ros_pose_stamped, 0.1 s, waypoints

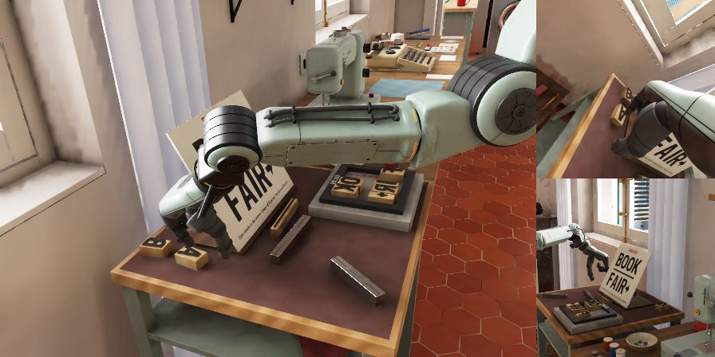R 704 69 58, -12 -27 -96, 94 -35 -1, 38, tips 19 17 149, 20 95 150, 8 52 89, -13 48 80. Base. Camera 452 657 484, 20 -88 -44, -98 -19 -6
pose: {position: {x: 0.7043, y: 0.0689, z: 0.0577}, orientation: {x: 0.811, y: 0.566, z: -0.126, w: 0.079}}
gripper: {position: 0.0377}
thumb: {thumb_x: 0.0195, thumb_y: 0.0169, thumb_z: 0.1491}
index: {index_x: 0.0195, index_y: 0.0949, index_z: 0.1500}
middle: {middle_x: 0.0082, middle_y: 0.0524, middle_z: 0.0893}
ring: {ring_x: -0.0133, ring_y: 0.0483, ring_z: 0.0798}
base: {forward: 0.0000, left: 0.0000, turn_left: 0.000}

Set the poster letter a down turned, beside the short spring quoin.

pose: {position: {x: 0.7368, y: 0.0525, z: 0.0575}, orientation: {x: 0.800, y: 0.583, z: -0.121, w: 0.081}}
thumb: {thumb_x: 0.0200, thumb_y: 0.0165, thumb_z: 0.1490}
index: {index_x: 0.0195, index_y: 0.0951, index_z: 0.1500}
middle: {middle_x: 0.0083, middle_y: 0.0530, middle_z: 0.0885}
ring: {ring_x: -0.0133, ring_y: 0.0483, ring_z: 0.0799}
base: {forward: 0.0010, left: 0.0000, turn_left: 0.000}
